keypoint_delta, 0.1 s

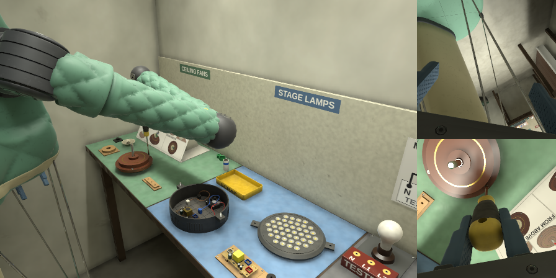R -299 472 1267, -2 100 0, -9 0 100, 31. L -746 687 1053, 48 74 -47, 86 -50 9, 110. Base. Camera 679, -1 41 91, 100 2 0

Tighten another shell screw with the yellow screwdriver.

R499490500497501508508501490 L500500500 B500500500
